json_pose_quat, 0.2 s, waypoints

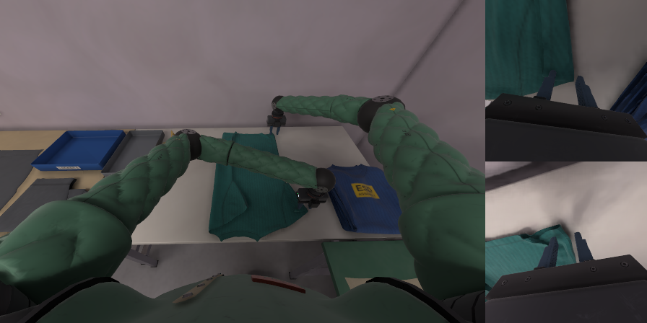R 992 -212 33, 0 0 -100, 2 -100 0, 33. L 469 -284 37, 0 0 -100, 2 -100 0, 39. Base. Head 0 49. Camera 146 -5 724, 65 0 -76, 0 -100 0
{"right": {"position": [0.992, -0.212, 0.033], "rotation": [0.001, -1.000, -0.010, 0.001], "gripper": 0.033}, "left": {"position": [0.469, -0.284, 0.037], "rotation": [0.002, 1.000, 0.009, 0.000], "gripper": 0.039}, "base": [0.000, 0.000, 0.000], "head": [0.000, 0.850]}

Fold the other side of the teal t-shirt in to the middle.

{"right": {"position": [0.996, -0.210, 0.027], "rotation": [0.003, -1.000, -0.010, -0.001]}, "left": {"position": [0.471, -0.282, 0.029], "rotation": [-0.002, 1.000, 0.008, -0.001], "gripper": 0.038}, "base": [0.000, 0.000, -0.001], "head": [0.000, 0.847]}
